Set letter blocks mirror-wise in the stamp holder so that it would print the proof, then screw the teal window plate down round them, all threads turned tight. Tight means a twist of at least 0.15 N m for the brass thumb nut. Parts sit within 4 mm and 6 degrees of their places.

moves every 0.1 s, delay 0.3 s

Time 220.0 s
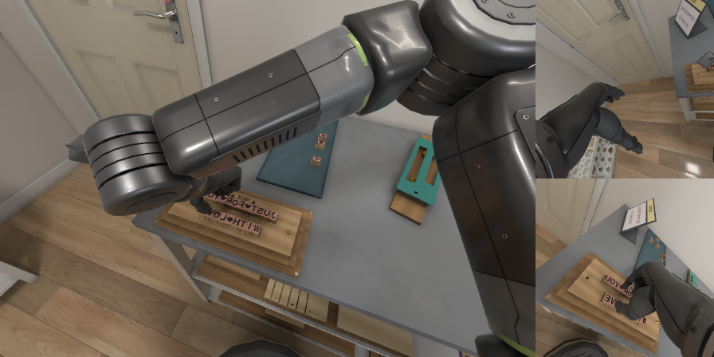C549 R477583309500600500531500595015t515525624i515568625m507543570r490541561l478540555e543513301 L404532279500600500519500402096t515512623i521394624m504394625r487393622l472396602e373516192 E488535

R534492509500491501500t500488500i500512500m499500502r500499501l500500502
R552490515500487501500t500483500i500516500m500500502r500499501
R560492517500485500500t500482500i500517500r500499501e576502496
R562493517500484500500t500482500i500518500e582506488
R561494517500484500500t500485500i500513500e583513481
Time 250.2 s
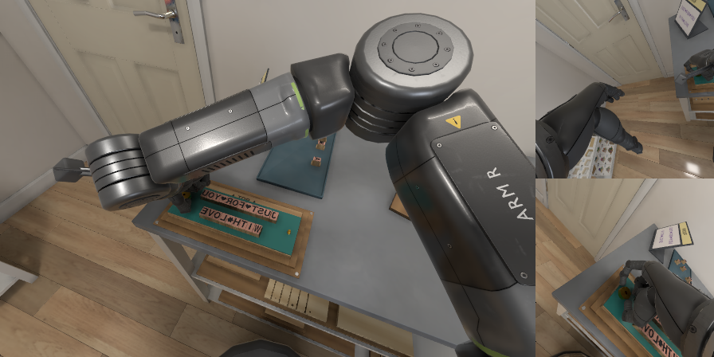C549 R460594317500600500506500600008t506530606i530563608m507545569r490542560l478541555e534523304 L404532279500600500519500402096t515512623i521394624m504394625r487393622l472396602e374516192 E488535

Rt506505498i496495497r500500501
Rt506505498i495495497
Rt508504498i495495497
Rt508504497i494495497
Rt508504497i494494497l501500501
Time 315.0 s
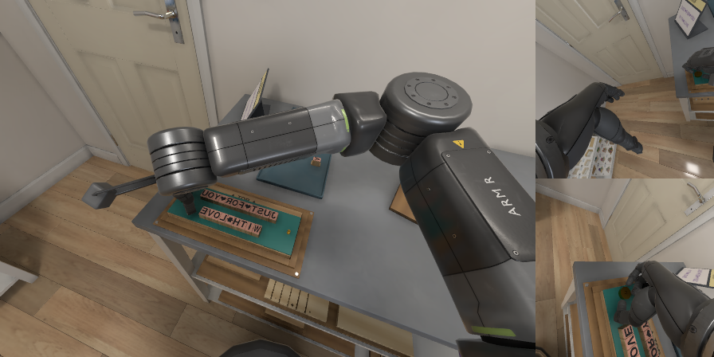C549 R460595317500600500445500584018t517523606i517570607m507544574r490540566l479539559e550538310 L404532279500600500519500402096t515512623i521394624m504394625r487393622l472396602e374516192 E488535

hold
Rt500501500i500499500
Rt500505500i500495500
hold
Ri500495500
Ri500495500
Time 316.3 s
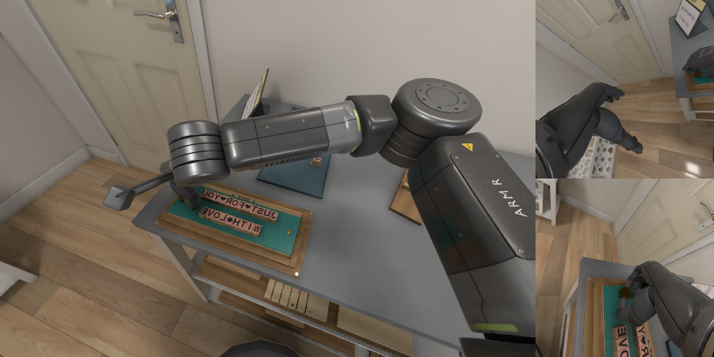C549 R460595317499600500435500576010t517529606i518564608m507544573r490540565l479539559e555540311 L404532279500600500519500402096t515512623i521394624m504394625r487393622l472396602e374516192 E488535

R501499499500512500500m500500497l501501498
R501499499500517500500m500500497r500500497l500500498
R501499499500518500500m500500497l500500498
R501499499500518500500m500500497r500501497l500500498
R501499499500518500500
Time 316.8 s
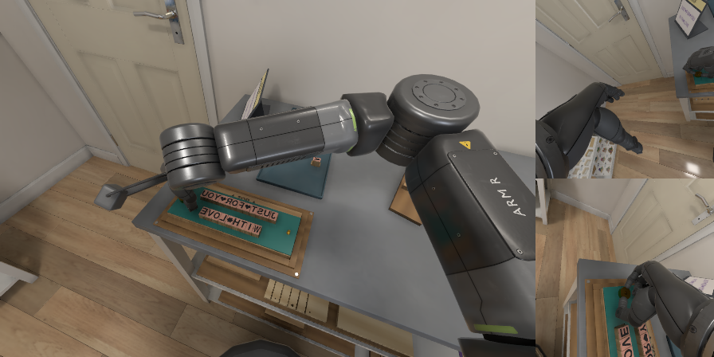C549 R460595317500600500444500583009t517529606i518563608m507544568r490540560l479540555e553538311 L404532279500600500519500402096t515512623i521394624m504394625r487393622l472396602e373516192 E488535

R501499499500518500500m500501498l500501498
R501499499501517500500e483496497
R501499499501517500500i503485492m500501498r500501499
R501499499500518500500
R501499499500518500500
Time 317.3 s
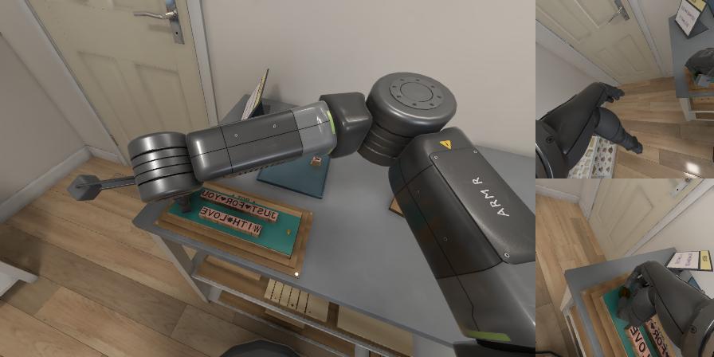C549 R460595317500600500470500595009t516529607i518563608m507544564r490541557l479541552e545538310 L404532279500600500519500402096t515512623i521394624m504394625r487393622l472396602e374516192 E488535

R501499499500518500500t503514493r499502499
R501499498500518500500
R501499498500518500500e483499495
R501499498500514500500t504513493
R502499498500509500500
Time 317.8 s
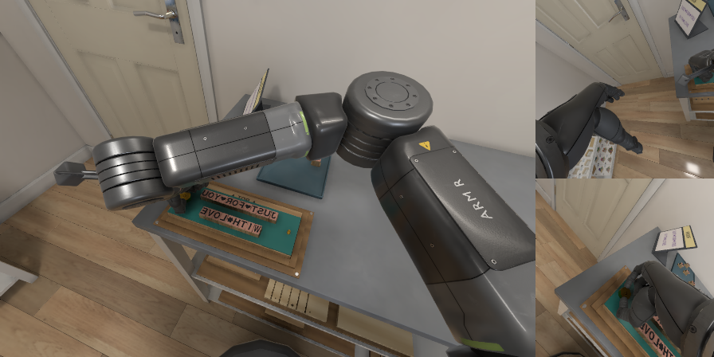C549 R460595317500600500504500600009t515530607i518563608m507545562r490542556l478541551e537537308 L404532279500600500519500402096t515512623i521394624m504394625r487393622l472396602e374516192 E488535

R502499498500507500500t505513494i502486493
R501499499500506500500
R501499499500506500500
R501499498500506500500
R501499498500506500500
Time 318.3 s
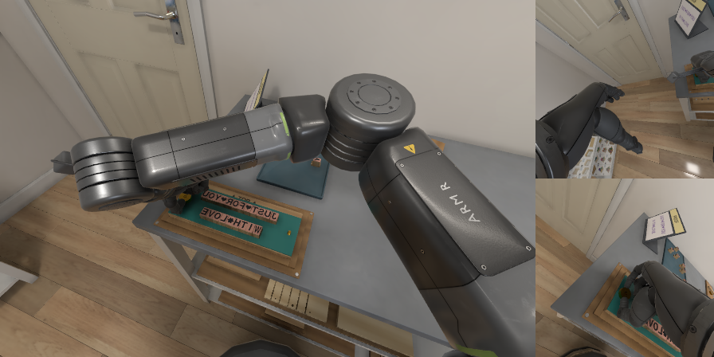C549 R460595317500600500523500597009t515530607i518563608m507545562r490543556l478541551e532538307 L404532279500600500519500402096t515512623i521394624m504394625r487393622l472396602e374516192 E488535

R501499498500506500500
R501499498500506500500
R501499498500506500500t506512494
R501499498500507500500
R501499498500507500500
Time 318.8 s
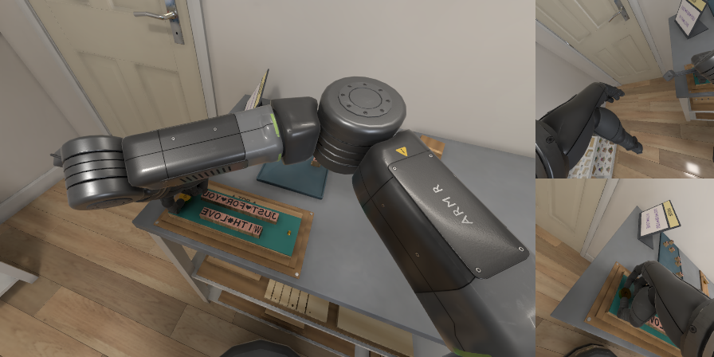C549 R460595317500600500534500594009t514530607i518563608m507545562r490543556l478541551e529538306 L404532279500600500519500402096t515512623i521394624m504394625r487393622l472396602e374516192 E488535

R501499499500498500500
hold
hold
hold
hold
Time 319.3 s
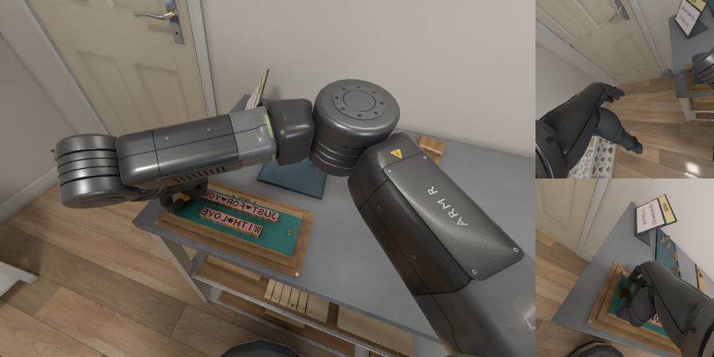C549 R460595317500600500538500593009t515530607i518563608m507545562r490543556l478541551e528539306 L404532279500600500519500402096t515512623i521394624m504394625r487393622l472396602e374516192 E488535

Rt504509496i501490495
Rt501503499i500497499
Rt500499500i500501500
Rt500498500
Rt500497500i500502500
Rt500497501i500503500
Rt500494500i499507500m500499502r500499502l500499502
Rt501495500i499507499m500499506r500498504l500499503
Ri499504499m500500507r501497505
Rm500500506r500499506l501499505
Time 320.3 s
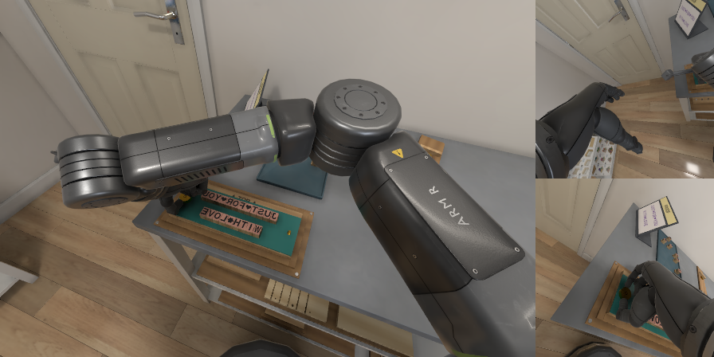C549 R460595317500600500538500593013t515527607i518566608m507545562r490543556l478541551e528539306 L404532279500600500519500402096t515512623i521394624m504394625r487393622l472396602e374516192 E488535

R501496500m500500506
R501488499r500500504l500500503
R503480500l500500502
R511480502500498500500r500500502
R523484505500496500500e524482504
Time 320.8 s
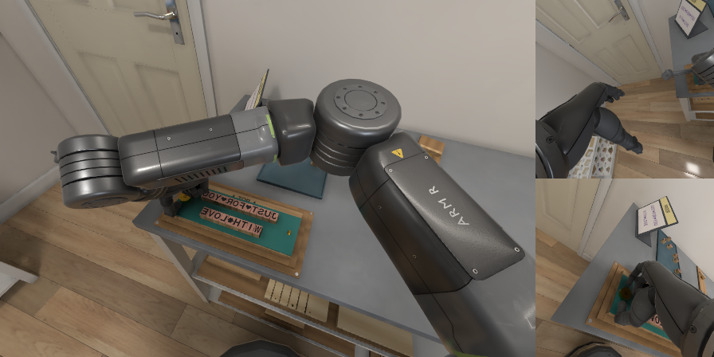C549 R460595317500600500538500593021t516522607i517572608m507544571r490541563l479539557e528539306 L404532279500600500519500402096t515512623i521394624m504394625r487393622l472396602e374516192 E488535

R538487510500492501500l501500501e544483508
R551489515500488500500e560488509
R561493517500486500500e572497507
R565494518500486500500e579500501
R566495518500485500500e582503493
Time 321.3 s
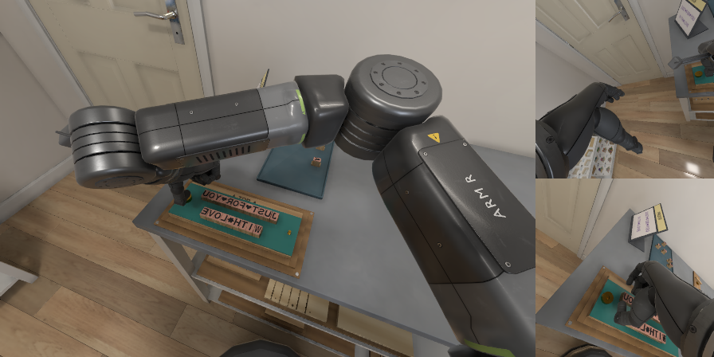C549 R469586319500600501532499595021t516522607i517572608m507544574r490540566l479539559e539532308 L404532279500600500519500402096t515512623i521394624m504394625r487393622l472396602e374516192 E488535

R566496517500485499500e581504484
R567497517500485499500
R567498518499485500500
R566499519499485500500
R566498518500485500500e564516456
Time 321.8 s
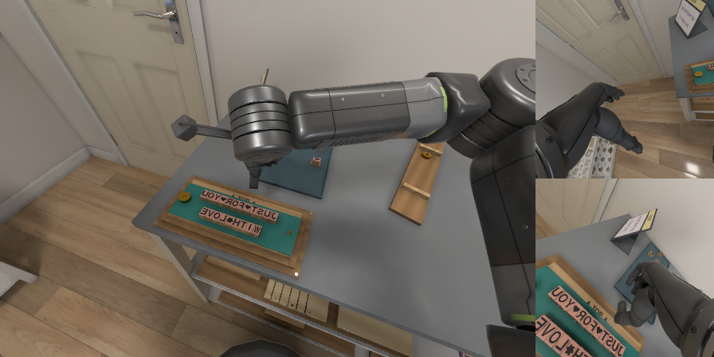C549 R501584328500600501506499600021t516522607i517572608m507544574r490541566l479539559e579532306 L404532279500600500519500402096t515512623i521394624m504394625r487393622l472396602e373516192 E488535

R567499518501485500500e556515452
R567499518501485500500e548515451
R566500518500485500500e538514454
R566500518500485500500
R566500518500485500500
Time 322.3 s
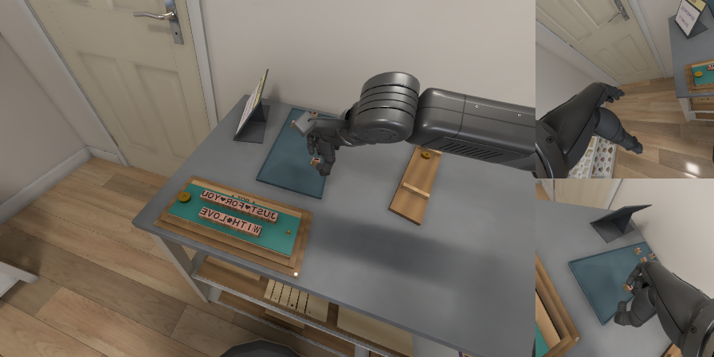C549 R535584337500600500479500598021t516522607i517572608m507544574r490541566l479539559e614540285 L404532279500600500519500402096t515512623i521394624m504394625r487393622l472396602e373516192 E488535

R566502518500485499500
R565502518501484499500
R565503518501484499500
R566503518501484500500
R565504518500485500500
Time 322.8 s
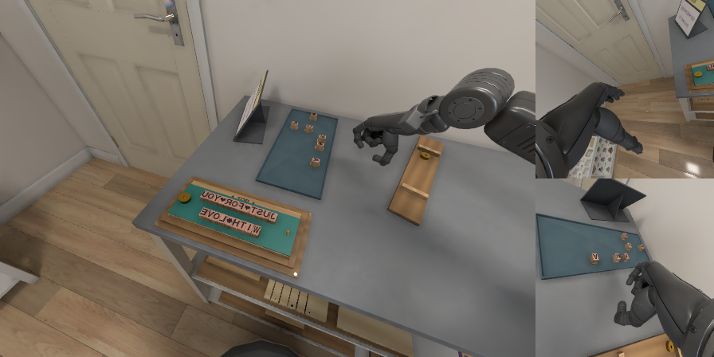C549 R569585347499600499454500589021t516522607i517572608m507544574r490541566l479539559e628547265 L404533280500600500519500402096t515512623i521394624m504394625r487393622l472396602e373516193 E488535

R563505517500485499500
R558506516501486499500e491497519
R549508513501488499500
R539508511501491499500
R525512506500494499500
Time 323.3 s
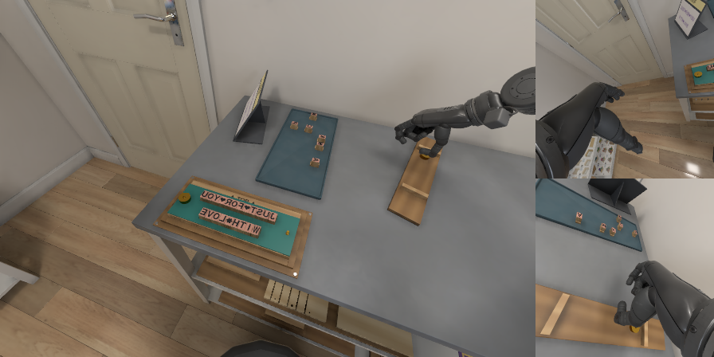C549 R599587356499600500434499575021t516522607i517572608m507544574r490541566l479539559e628549265 L404533280500600500519500402096t515512623i521394624m504394625r487393622l472396602e372516193 E488535

R513513503500497499500
R504508500
hold
hold
R500498499
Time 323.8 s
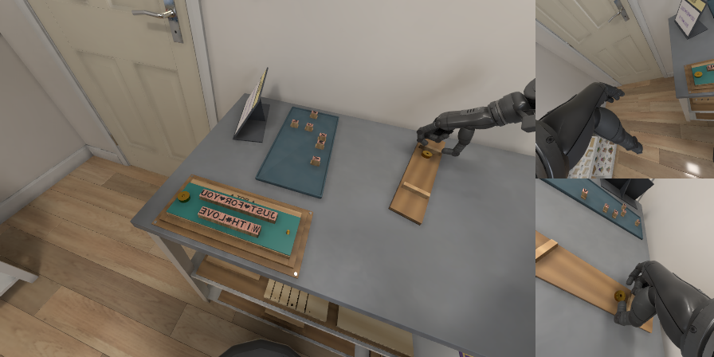C549 R620592360499600500422499562021t516522607i517572608m507544574r490541566l479539559e623548274 L404531279500600500519500402096t515512623i521394624m504394625r487393622l472396602e373516192 E488535

hold
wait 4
R498498499
hold
hold
hold
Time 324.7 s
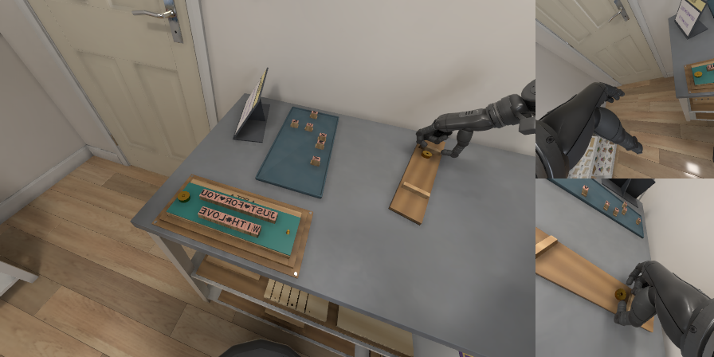C549 R621593361500600500422500562021t516522607i517572608m507544574r490541566l479539559e623548274 L404532279500600500519500402096t515512623i521394624m504394625r487393622l472396602e373516192 E488535

R499502501
R498505503500499500500
R498506503
R499506501
R500507499
R500508499
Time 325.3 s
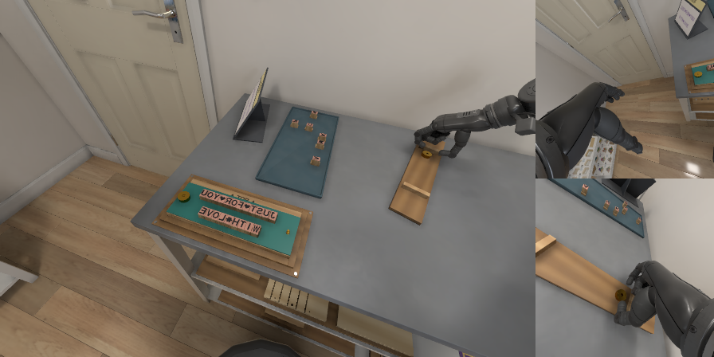C549 R620594361500600500421500562021t516522607i517572608m507544574r490541566l479539559e623549275 L404532279500600500519500402096t515512623i521394624m504394625r487393622l472396602e373516192 E488535

R500506499
R499503499
R499500499
hold
hold
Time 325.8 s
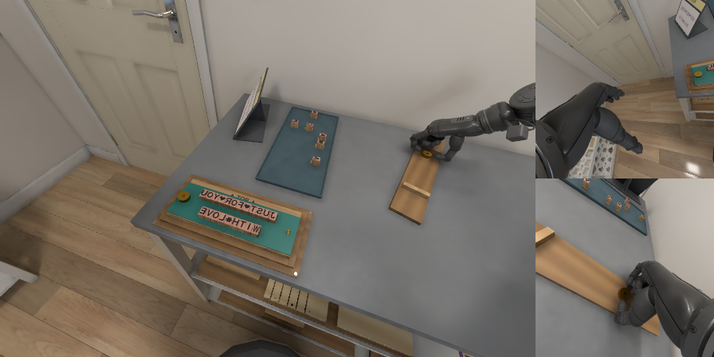C549 R620599362500600500421500562021t516522607i517572608m507544574r490541566l479539559e622550275 L404532279500600500519500402096t515512623i521394624m504394625r487393622l472396602e373516192 E488535

Rt501505499i500495500
hold
Rt501504500i501495500
Ri501495500
Ri501495500
Rt500502500
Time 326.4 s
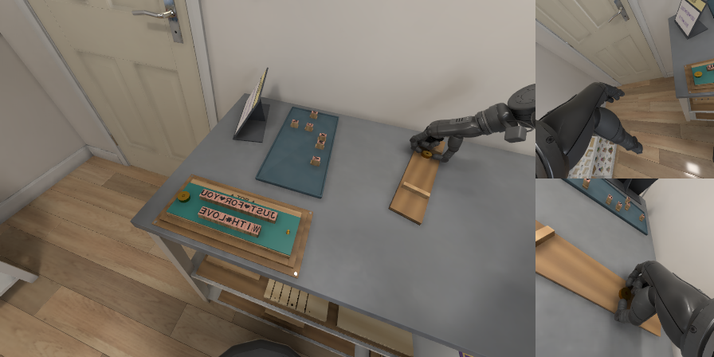C549 R620599362500600500421500562015t517526606i517568608m507544574r490541566l479539559e622550275 L404532279500600500519500402096t515512623i521394624m504394625r487393622l472396602e373516192 E488535

Rt501503500i499500500
Rt500501499i500498499
Rt500502498i500497498m500500497r500500497l500500498
Ri501496498
R499494499t500503499i501496499m500500497r500500497l500500497
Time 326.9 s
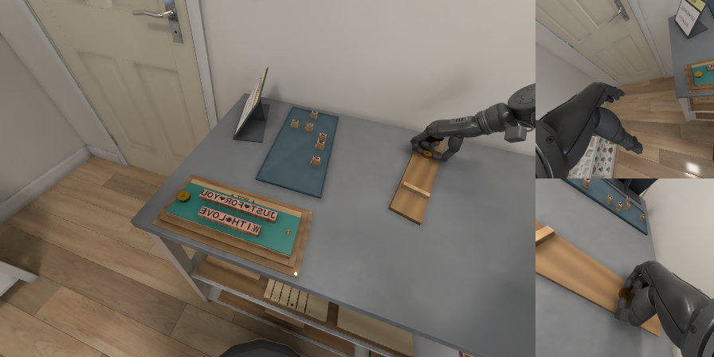C549 R620599362500600500421500562011t517527607i518564608m507544574r490541566l479539559e622550275 L404532279500600500519500402096t515512623i521394624m504394625r487393622l472396602e373516192 E488535

R499484499t500502499m500500497r500500497
R495476496500498500500m500500497l500500498
R488475492500495500500t500501499m500500497r500501497l500501498
R477477485500490500500
R464480478500485500500e508494487
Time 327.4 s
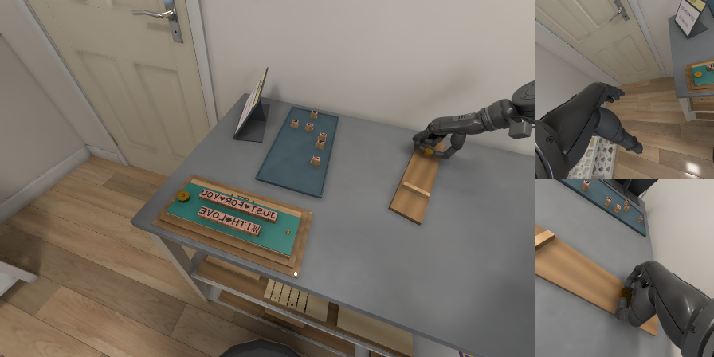C549 R620595362500600500421500561010t518528606i518564608m507544569r490540562l479540556e622550275 L404531279500600500519500402096t515512623i521394624m504394625r487393622l472396602e373516192 E488535

R454484472500481500500e508496487
R448486469500478500500t499502499i500495498m500500499r500501499l500500499e506498490
R446489467500477500500t500503499m500500498r500501498l500500498e504500494
R445491467500477500500t500504498i501494497m500501497r500501498l500501498e502500497
R445492467499476501500i501493497r500501498e500499499
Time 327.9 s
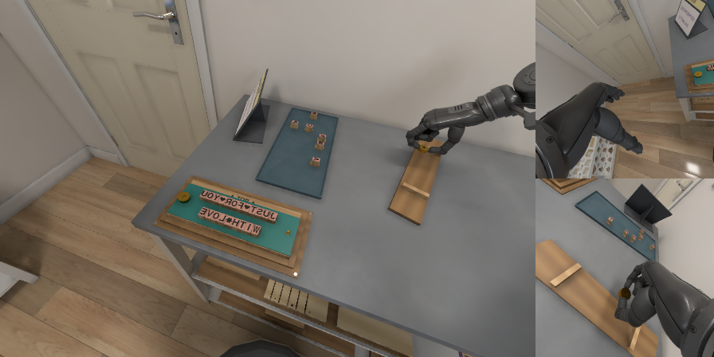C549 R606587354500600500410500544010t518528607i518564608m507544567r490541560l478541554e626547270 L404532279500600500519500402096t515512623i521394624m504394625r487393622l472396602e373516192 E488535

R445494467499476501500t500505497m500501498r500501498l500501499e497497505
R445495467499476501500
R445495467499477500500
R445496466499477500500
R445496466500477501500e488495518
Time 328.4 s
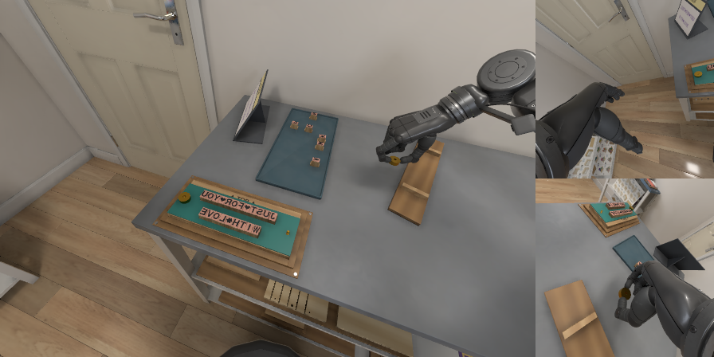C549 R578583338500600500400500504011t518528607i518564608m507545564r490543557l478542552e626547269 L404532279500600500519500402096t515512623i521394624m504394625r487393622l472396602e373516192 E488535

R446497467500477501500
R445498467500476501500
R446500467499476501500
R446501467499477501500e469494532
R448501469500478500500t499503498l500500499e467493531
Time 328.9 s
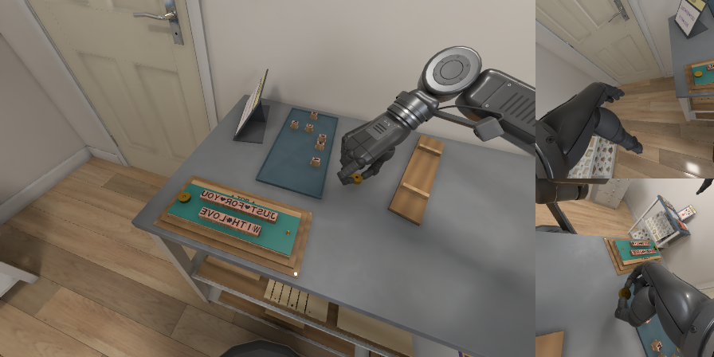C549 R549581321501600501407501463011t518529607i518564608m507545563r490543556l478542551e621545277 L404532279500600500519500402096t515512623i521394624m504394625r487393622l472396602e373516192 E488535

R451503470500479500500t499504498e463495531
R458505473500482501500e466499526
R467508479500486501500i502492496e469501521
R479510486500491501500
R490515492500495501500i502493497
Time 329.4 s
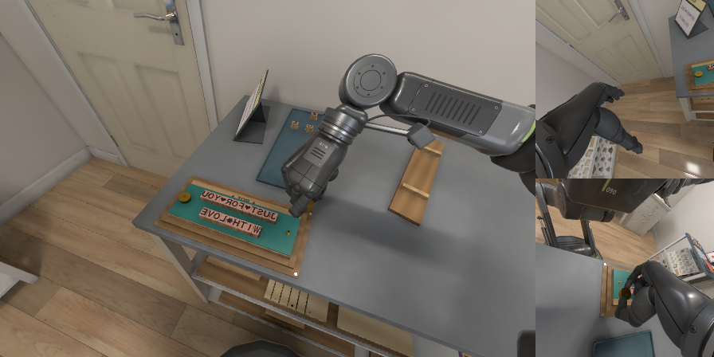C549 R519583304501600500432501426011t517529607i518564608m507545563r490543556l478542551e605543294 L404532279500600500519500402096t515512623i521394624m504394625r487393622l472396602e373516192 E488535

R497514497t499501499i500495498
Rt500501499i500496498m500499501r500499501l501499502
Rm500499502r500499502
R501499499500500500500m500499503l501499502
R501499499r500500502
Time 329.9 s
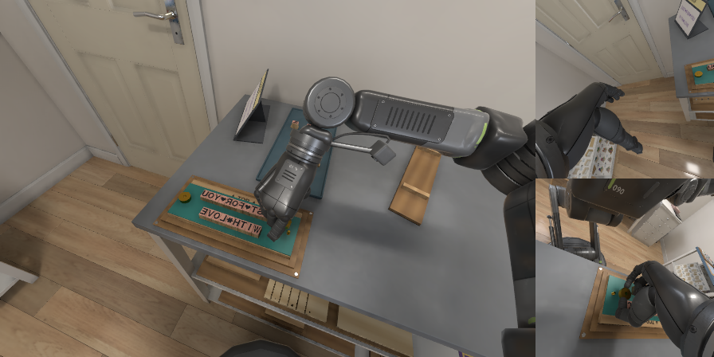C549 R511589299500600500442500419011t517528607i518564608m507545563r490543556l478542551e596545300 L404532279500600500519500402096t515512623i521394624m504394625r487393622l472396602e373516192 E488535

hold
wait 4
R502499500
hold
hold
hold
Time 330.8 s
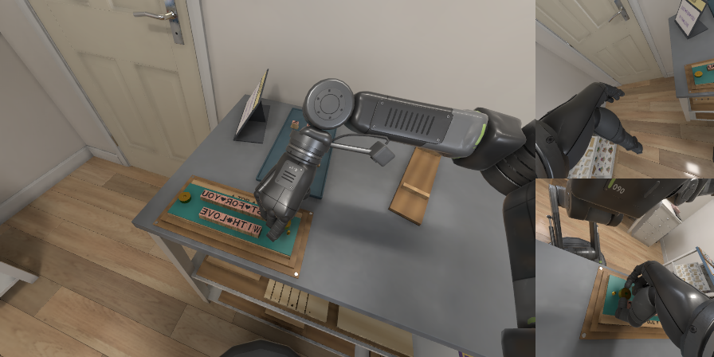C549 R511589299500600500442500419010t517528607i518564608m507544566r490542559l479541553e596545300 L404532279500600500519500402096t515512623i521394624m504394625r487393622l472396602e373516192 E488535

R502500499
R504501498
R505502496
R505502496
R505502496
R506502497
R505503497
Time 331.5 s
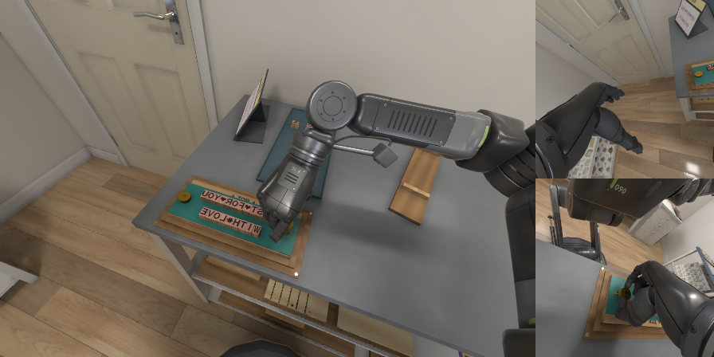C549 R513590298500600500442500419010t517528607i518564608m507544566r490542559l479541553e597545300 L404532279500600500519500402096t515512623i521394624m504394625r487393622l472396602e373516192 E488535

R503503498
R501503499
R500502499
R500502499
R500501499
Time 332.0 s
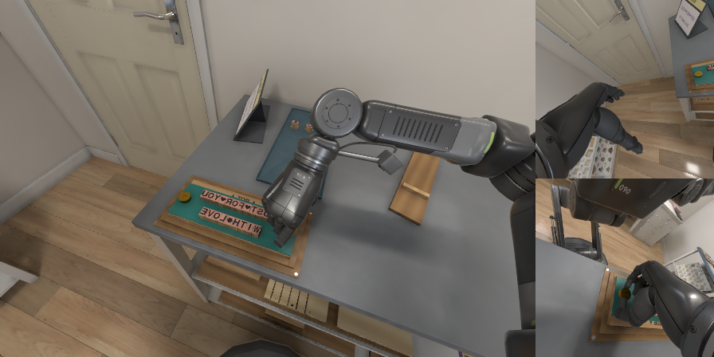C549 R514592297500600500442500419010t517528607i518564608m507544566r490542559l479541553e599547298 L404532279500600500519500402096t515512623i521394624m504394625r487393622l472396602e373516192 E488535

R500500499
R499501499l500500501
hold
R501499499i501495498
R501498500i500496498
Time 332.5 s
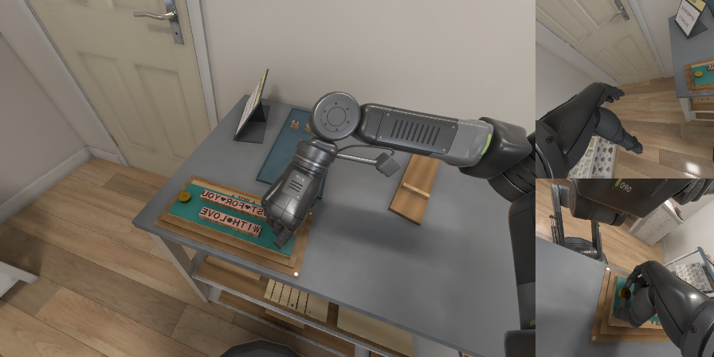C549 R514593297500600500442500419010t517528607i518564608m507544566r490542559l479541553e599547299 L404532279500600500519500402096t515512623i521394624m504394625r487393622l472396602e373516192 E488535

hold
hold
R501499499i501496498
hold
hold
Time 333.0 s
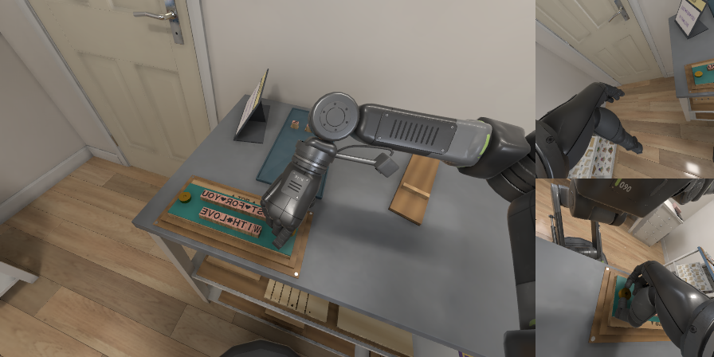C549 R514593297500600500442500419010t517528607i518564608m507544566r490542559l478541554e599547299 L404532279500600500519500402096t515512623i521394624m504394625r487393622l472396602e373516192 E488535

hold
hold
R501500499
R502500499
R502500500
R501500501
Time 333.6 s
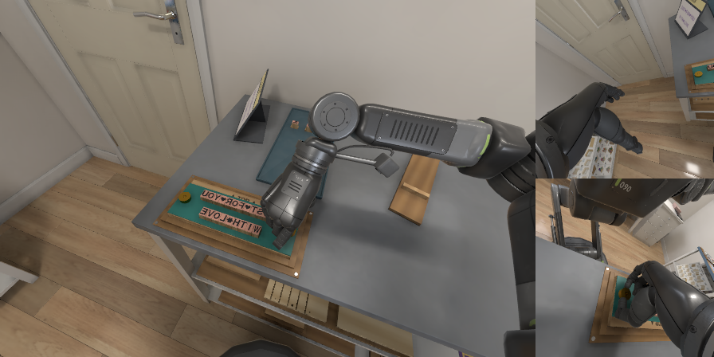C549 R514593297500600500442500419010t517528607i518564608m507544566r490542559l478541554e599547299 L404532279500600500519500402096t515512623i521394624m504394625r487393622l472396602e373516192 E488535

R500501500i501495498
Rt500502499i501494498r499500499l500500499
R500501498i501495498m500500499
R501500498t499501499
R502500498m499500500
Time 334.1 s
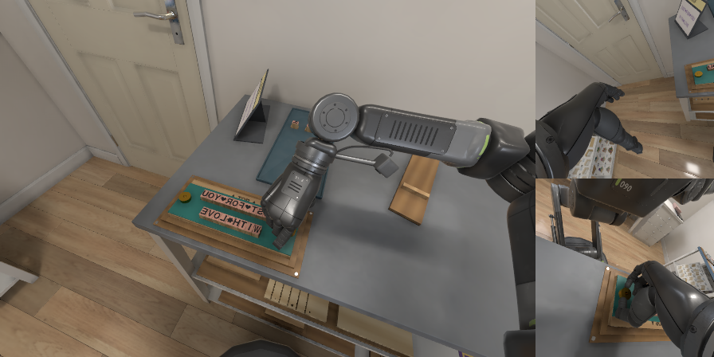C549 R514593297500600500442500419010t517528607i518564608m507544566r490542559l478541554e599548299 L404532279500600500519500402096t515512623i521394624m504394625r487393622l472396602e373516192 E488535

Rm500500501
R503500500t500502499
R502501501i501495498
R501501502t501503498i501494497m500500498r500500499
R500501501t501503498i501493497r500501498l500501499
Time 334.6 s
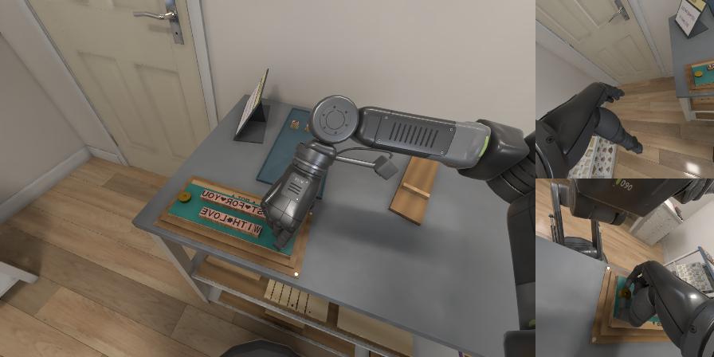C549 R514594297500600500442500419010t516528607i518564608m506544566r490542558l478541553e599548299 L404532279500600500519500402096t515512623i521394624m504394625r487393622l472396602e373516192 E488535

R500501500t501504498m500501498l500501498
R500501498i500492497m500501498
R501500497r500500499
Ri501492497
R502500499
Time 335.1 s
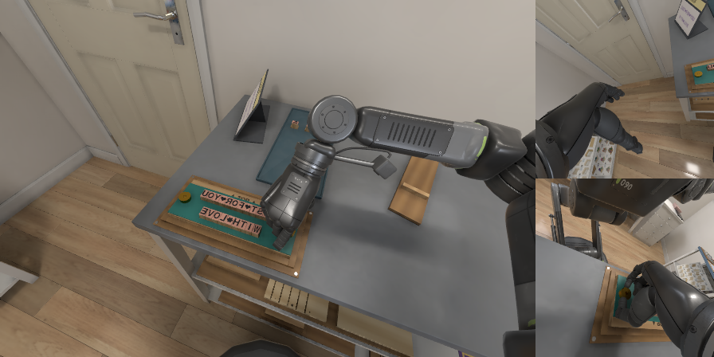C549 R514594297500600500442500419010t517529607i519564608m507544564r490543557l478541552e599548299 L404532279500600500519500402096t515512623i521394624m504394625r487393622l472396602e373516193 E488535

hold
hold
hold
R501500500
hold
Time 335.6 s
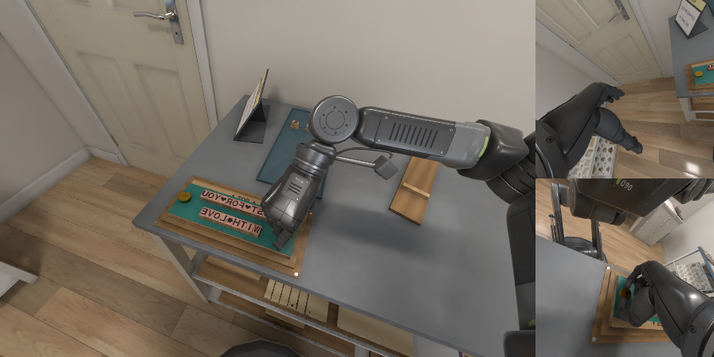C549 R514594297500600500442500419011t517528607i518564608m507545563r490543556l478542551e599548299 L404532279500600500519500402096t515512623i521394624m504394625r487393622l472396602e373516192 E488535

hold
Rt500503499i500498499m500500501r500500501l500500501
Rt500498500i500504500m500500502r500499502
Rt499497500i501505500m500500503l500499502
R501500499t495498500i505503500r500499502l501499502
Rt490500500i510499500m500500502r500500502
Rt488503500i512496500m500500502r500500502l501500502
Rt491504500i508495500
Rt497505500i502494500m500500502r500500501
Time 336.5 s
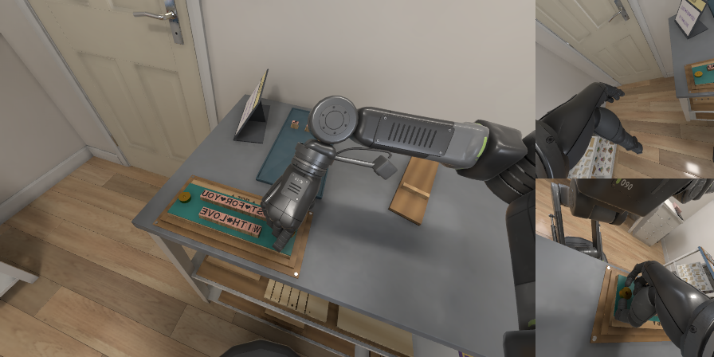C549 R514594297500600500442500419015t516526607i520568608m507545566r490542558l478541553e599548299 L404532279500600500519500402096t515512623i521394624m504394625r487393622l472396602e373516192 E488535

Rt502507499i497493498r500500501
Rt505508499i495492498l500500501
Rt506506499r500500501
Rt505504499i497496499
Rt506504498i496497498
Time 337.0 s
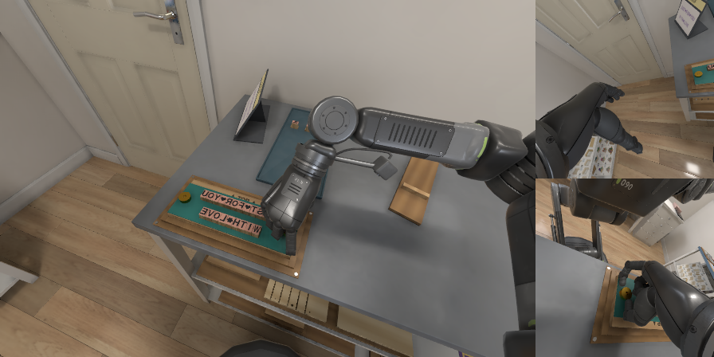C549 R514594297500600500442500419006t504532607i530560608m507545568r490542561l478541555e599548299 L404532279500600500519500402096t515512623i521394624m504394625r487393622l472396602e373516192 E488535

Rt507503498i495497498m500500501
Rt508503497i495497497
Rt508503497i494496497
Rt508503497i494495497
Rt506504497i495494497r500500501
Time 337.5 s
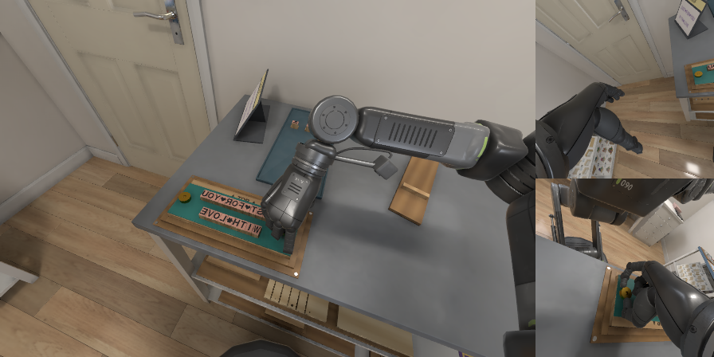C549 R514594297500600500442500419006t508532608i526561608m507545569r490542562l478541556e599548299 L404532279500600500519500402096t515512623i521394624m504394625r487393622l472396602e373516192 E488535

Rt505504497
Rt502498499i499500499
Rt501497499i499503499
Rt500496500i499504500
Rt496498500i502503500
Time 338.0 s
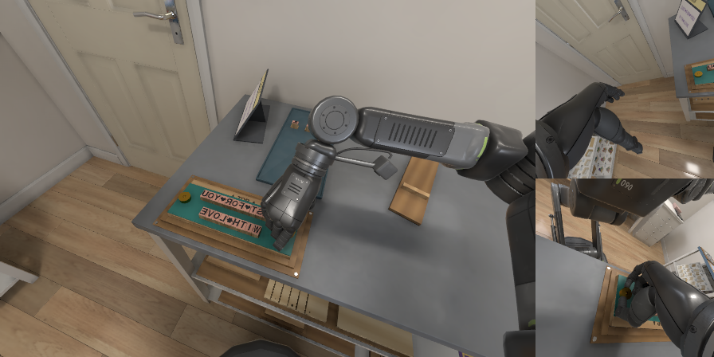C549 R514594297500600500442500419010t518530607i518565609m507545570r490542562l478541556e599548299 L404532279500600500519500402096t515512623i521394624m504394625r487393622l472396602e373516192 E488535

Rt491500500i508500500
Rt486502500i512497500
Rt487503500i511495500
Rt493504500i505495500
Rt501507500i500493499
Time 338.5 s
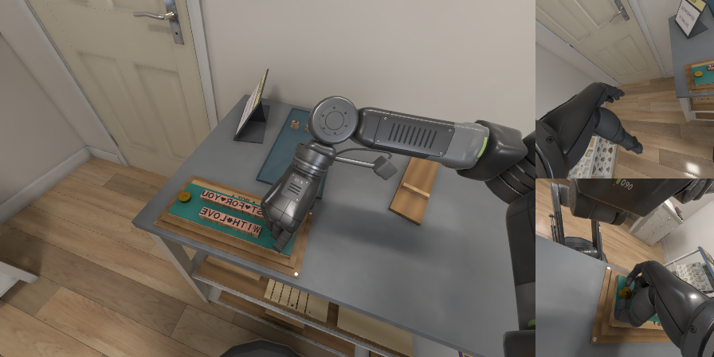C549 R514594297500600500442500419015t515526607i520568608m507545570r490542562l478541556e599548299 L404532279500600500519500402096t515512623i521394624m504394625r487393622l472396602e373516192 E488535

Rt505508499i496492498
Rt506507499i496493498
hold
Rt506504498i497497498
Rt506504498i495498498
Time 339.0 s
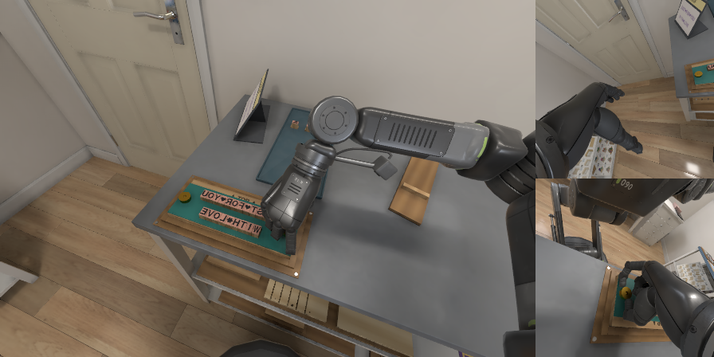C549 R514594297500600500442500419006t504532607i530560608m507545570r490542562l478541556e599548299 L404532279500600500519500402096t515512623i521394624m504394625r487393622l472396602e373516192 E488535

Rt508503498i495498498
Rt508503497i494497497
Rt508503497i494496497
Rt507504496i494495497
Rt506504497
